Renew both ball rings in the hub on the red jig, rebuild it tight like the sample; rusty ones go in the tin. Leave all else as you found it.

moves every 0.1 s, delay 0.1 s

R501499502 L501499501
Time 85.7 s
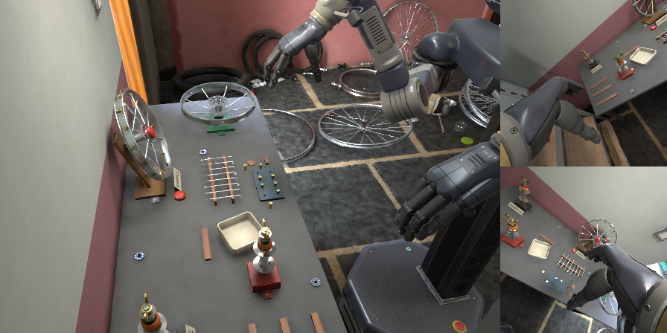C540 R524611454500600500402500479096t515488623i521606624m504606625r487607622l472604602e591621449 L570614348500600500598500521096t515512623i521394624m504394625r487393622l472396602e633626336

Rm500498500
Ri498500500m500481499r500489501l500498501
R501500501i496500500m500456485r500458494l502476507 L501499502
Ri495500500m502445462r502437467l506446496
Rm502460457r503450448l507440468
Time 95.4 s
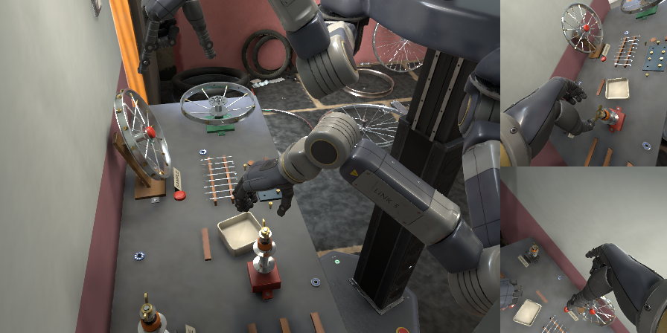C540 R466568395497600497412496453072t515488623i515606624m506544574r490540566l479539560e532581410 L506639379500600500587500451047t515484624i521422625m504422626r488421622l472419610e584620324

R483486516493510508500e481509505
R480482519491512510500e480509506
R478477522490513513500e477510508
R479474524490514515500e472513511
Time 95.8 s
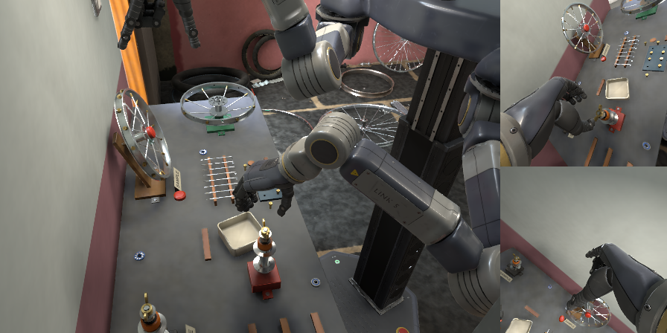C540 R458562400483598488407480468072t515488623i515606624m506544574r490540566l479539560e523585413 L505639379500600500587500451047t515484624i521422625m504422626r488421622l472419610e584620324

R480470526489514517500e471514513
R483467526488512520500e471516515
R488466522489510522500e468519519
R494469513492506522500e468521523
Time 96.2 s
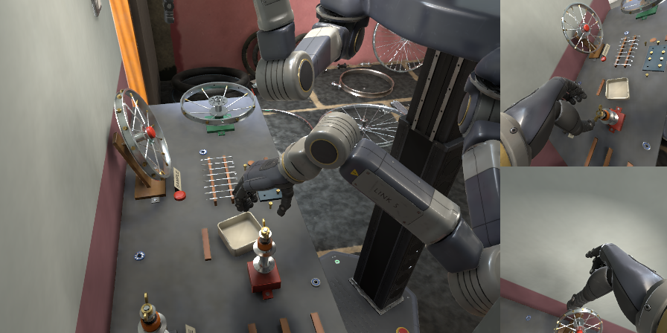C540 R447546411450584478415448494072t515488623i515606624m506544574r490540566l479539560e510592420 L505639379500600500587500451047t515484624i521422625m504422626r488421622l472419610e584620324

R501477497497500522500e472525523
R508491476505492522500e475530524
R514510455513485519500e480535524
R520531439519479515500e485539524
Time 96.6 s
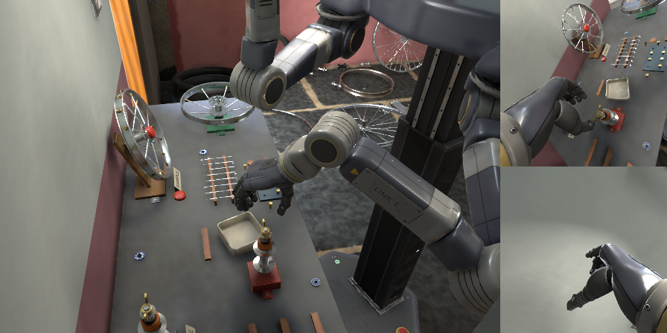C540 R448541405430567476434426487072t515488623i515606624m506544574r490540566l479539560e499604430 L506640379500600500587499451047t515484624i521422625m504422626r488421622l472419610e584621324

R526548432522475512500e488537525
R529565437523473509500e489539530
R525576456523475505500e487538539
R513577484520482502500e485532548
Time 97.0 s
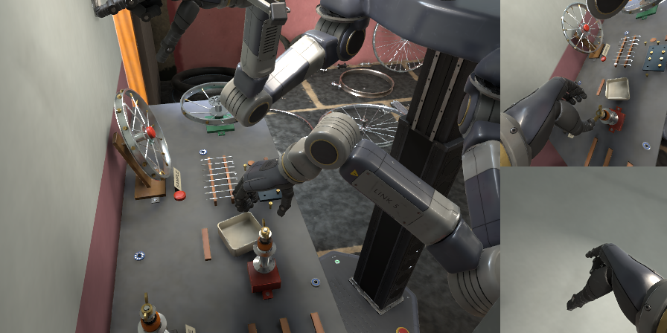C540 R459564377428564472460429443072t515488623i515606624m506544574r490540566l479539560e493620443 L506639379500600500587500451047t515484624i521422625m504422626r488421622l472419610e584620324

R498569510516489499500e484526555
R491561526513494497500e487520556
R492558532512496495500e492517556
R496557533512496493500e498516553
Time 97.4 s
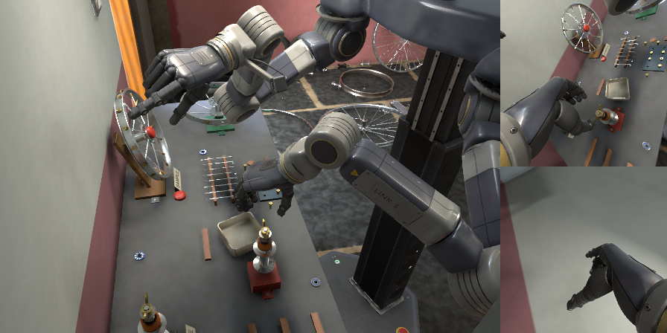C540 R459594381433571477469445422072t515488623i515606624m506544574r490540566l479539560e488629467 L505639379500600500587500451047t515484624i521422625m504422626r488421622l472419610e584620324

R501557533511496491500e503515551
R507556533509496489500e507515549
R512553533508496488500e511514546
R517549532507496487500e514512542
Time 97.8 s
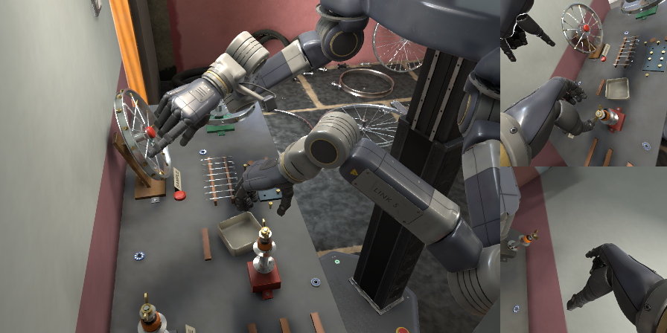C540 R460619396445582485467462413072t515488623i515606624m506544574r490540566l479539560e491636489 L505639379500600500587500451047t515484624i521422625m504422626r488421622l472419610e584620324

R521545529505496487500e517511538
R524540527504496486500e518511534
R526534524503496486500e519510529
R527529520501497487500e519508526
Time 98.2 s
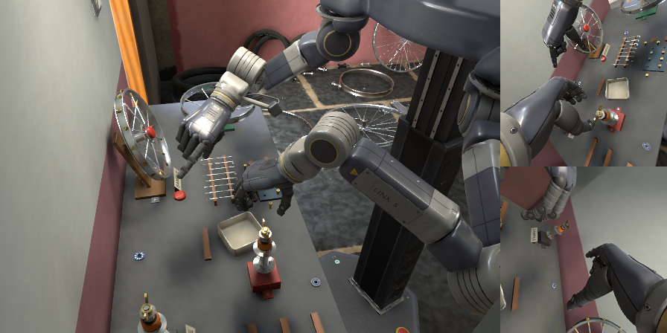C540 R470639408463592488467475409072t515488623i515606624m506544574r490540566l479539560e500642504 L505639379501600500587500451047t515484624i521422625m504422626r488421622l472419610e584620324

R528524517500497488500e518507522
R527519515500497488500e517507518
R525515512500498489500e516505514
R523511510499498491500e515505512
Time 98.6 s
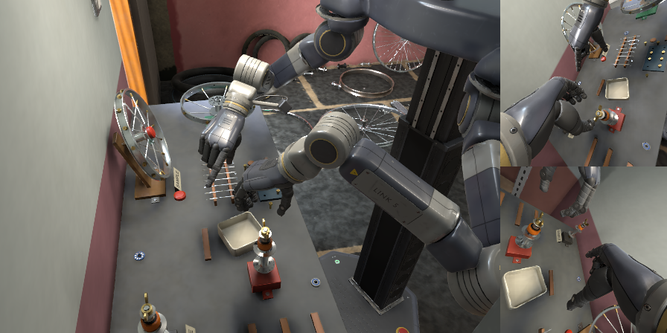C540 R482649415481597487467481408072t515488623i515606624m506544574r490540566l479539560e508645513 L505639379501600500587499451047t515484624i521422625m504422626r488421622l472419610e584620324

R520508508499498492500e512504510
R517506506499499493500e510503507
R513504504499499495500e508502505
R509502502499499497500e505502503
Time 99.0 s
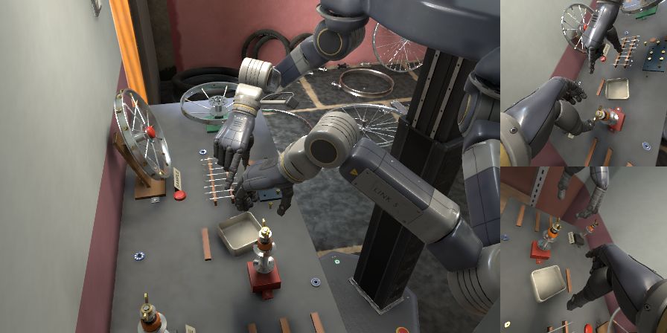C540 R491653418493598484467483407072t515488623i515606624m506544574r490540566l479539560e514647517 L505639379501600500587499451047t515484624i521422625m504422626r488421622l472419610e584620324

R506501501e502501502
R503500501500500499500
hold
hold
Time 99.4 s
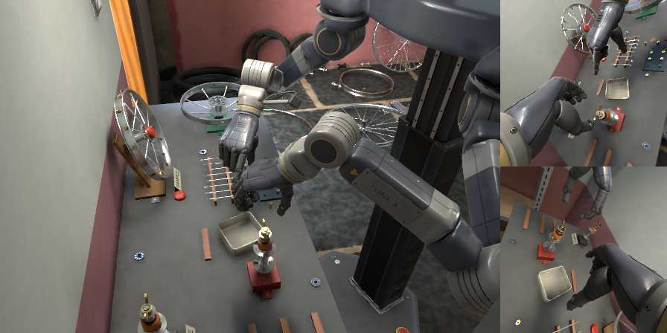C540 R493653419494599484467483407072t515488623i515606624m506544574r490540566l479539560e514647517 L505639379501600500587499451047t515484624i521422625m504422626r488421622l472419610e584620324

hold
hold
hold
R502499501
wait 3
